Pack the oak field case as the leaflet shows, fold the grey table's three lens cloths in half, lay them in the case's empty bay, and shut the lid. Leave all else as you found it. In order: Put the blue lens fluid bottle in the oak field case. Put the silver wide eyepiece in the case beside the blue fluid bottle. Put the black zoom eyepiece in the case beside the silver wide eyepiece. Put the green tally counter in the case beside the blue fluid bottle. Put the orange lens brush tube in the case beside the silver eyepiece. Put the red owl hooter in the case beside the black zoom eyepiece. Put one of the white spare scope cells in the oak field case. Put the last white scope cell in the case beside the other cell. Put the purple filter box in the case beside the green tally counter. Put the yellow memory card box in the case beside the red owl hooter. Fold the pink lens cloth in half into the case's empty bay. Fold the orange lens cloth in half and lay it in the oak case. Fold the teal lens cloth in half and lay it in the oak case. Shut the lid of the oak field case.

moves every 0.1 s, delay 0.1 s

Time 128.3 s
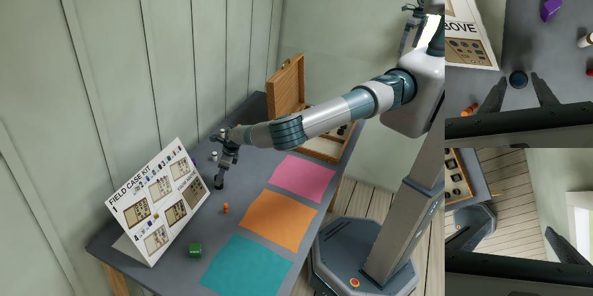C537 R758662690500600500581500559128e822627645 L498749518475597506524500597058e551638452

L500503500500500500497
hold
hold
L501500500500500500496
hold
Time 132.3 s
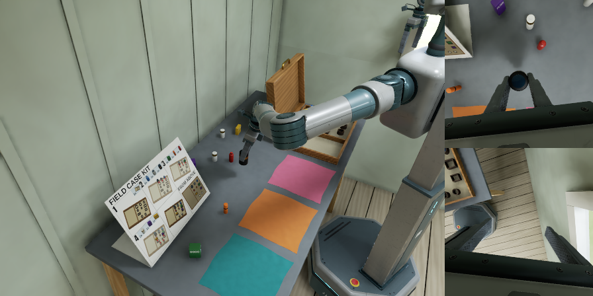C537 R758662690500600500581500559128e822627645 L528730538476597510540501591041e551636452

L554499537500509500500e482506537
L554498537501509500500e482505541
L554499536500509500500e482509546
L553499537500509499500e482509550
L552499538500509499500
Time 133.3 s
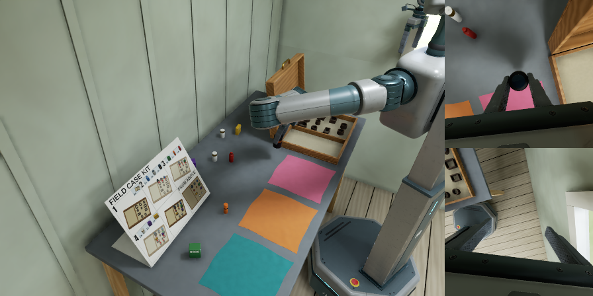C537 R758662691500600500581500559128e822627645 L571730571479597515562501578041e538644492

L542499548500509500500
L540499550500509499500
L539499551500509500500
L537498552501508500500e514504570
L536498553501508500500
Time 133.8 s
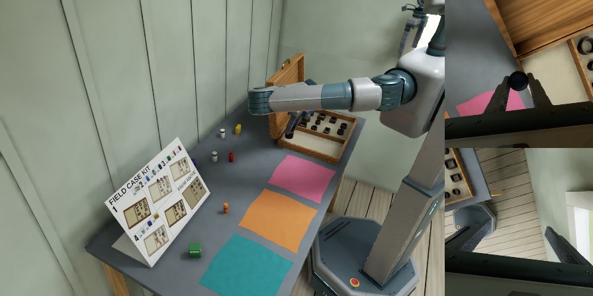C537 R758662691500600500581500559128e822627645 L588730591482597518572501570041e539649522

L535498553501508500500
L534499554501508500500
L534498554501508500500
L533498553501508500500e526500555
L533498551501508500500
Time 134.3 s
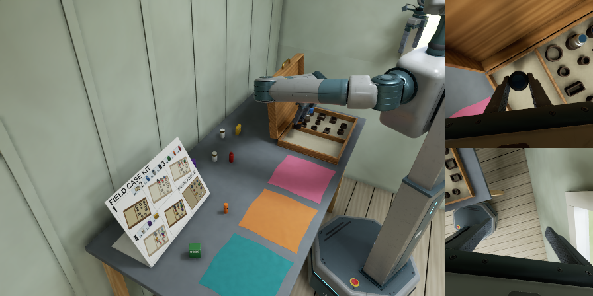C537 R758662691500600500581500559128e823627645 L603730614484597520579501561041e548650549

L529500548501507500500
L526502544501506499500
L519506538501504499500
L514509532501503500500
L508512524501502500500
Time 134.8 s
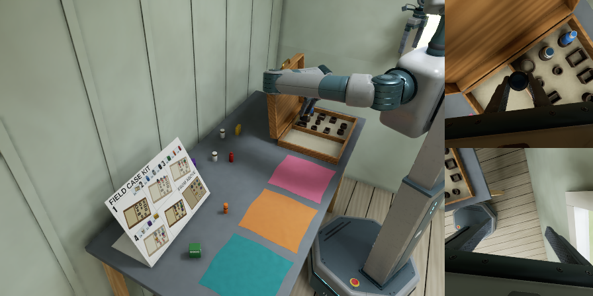C537 R758663691500600500581500559128e823627645 L614731632486597521584501554041e558651567

L504513518
L501511512
L499507507
L499503503
hold
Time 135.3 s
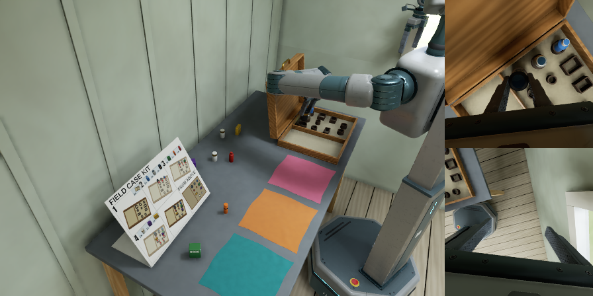C537 R758662691500600500581500559128e823627645 L617736642487597522585500552041e563655572

hold
hold
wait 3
L499498497
hold
hold
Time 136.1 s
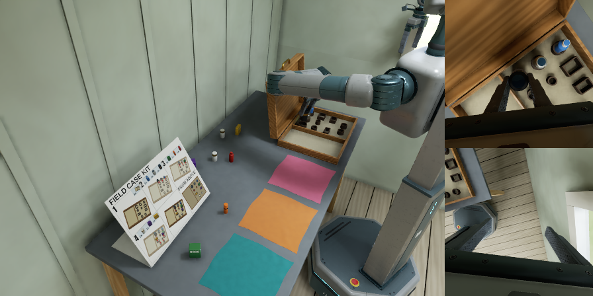C537 R758662691500600500581500559128e823627645 L617736642487597522585500552041e563655572

hold
L500499499
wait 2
L500500499
L500502499e502498503
L499505499499500501500
L499508499
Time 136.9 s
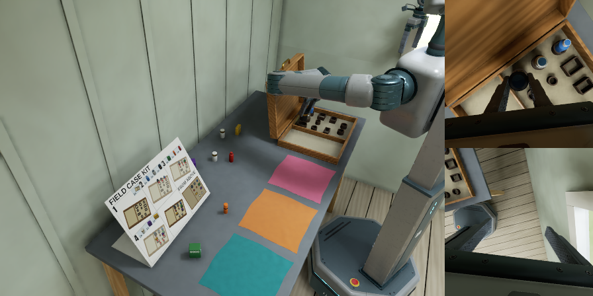C537 R758662691500600500581500559128e823627645 L616737642486597522585500552041e563655572

L500511499
L500512499
L500513498
L499513498
L499513498
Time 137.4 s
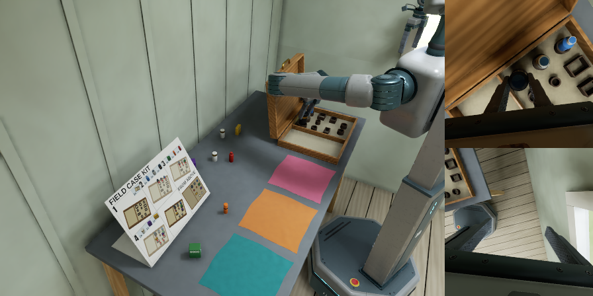C537 R758662691500600500581500559128e823627645 L616742642486597521585501552041e564657572

L500512499
L500511499
L500510499
L500508499
L500505499
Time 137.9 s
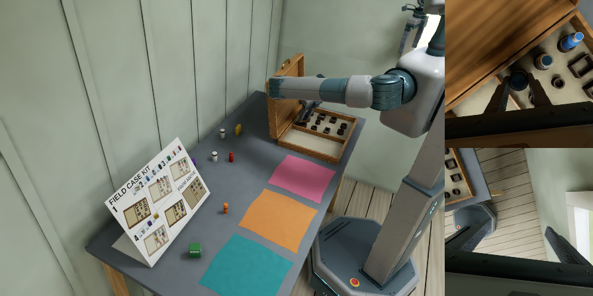C537 R758662691500600500581500559128e823627645 L616748642486597521585501552041e565661572

L500503498
hold
hold
hold
L500499499500501500512
hold
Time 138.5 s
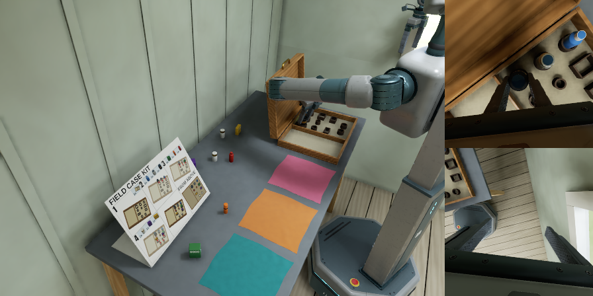C537 R758662691500600500581500559128e823627645 L616749642486597521585501552041e565662572

hold
hold
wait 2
L500495498500499500500
L500490498
L500482497
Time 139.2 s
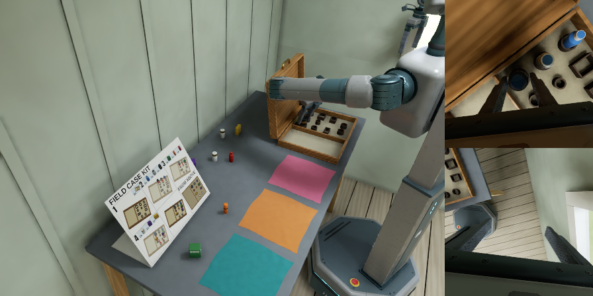C537 R758662691500600500581500559128e823627645 L616748642486597521586501552053e565662572

L500475497e496483502
L499466494500499500500
L497460489
L489463475500498500500
L481472460500497500500
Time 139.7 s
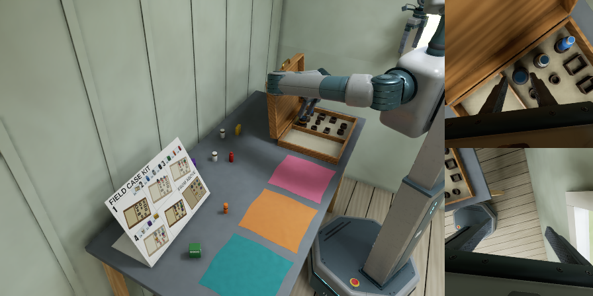C537 R758662691500600500581500559128e823627645 L616737640486597521585501553053e563655572

L473483449500496500500e469489459
L471491443500496499500e469492453
L469496441500496499500
L470498441500496500500
L469498441500495500500
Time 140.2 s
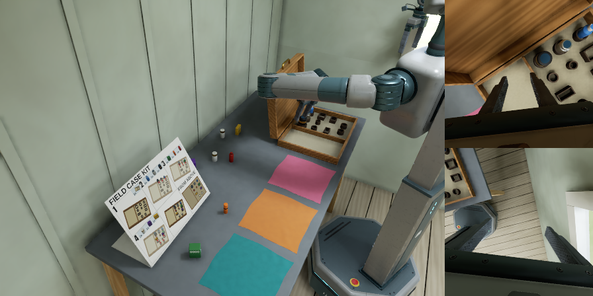C537 R758662690500600500581500559128e823627645 L605731619485597521582500557053e551650555

L470498441500495500500
L469498441499495500500e479495438
L469498441499495500500e482492437
L468498442499495500500e484490433
L468499442500495500500e488491429
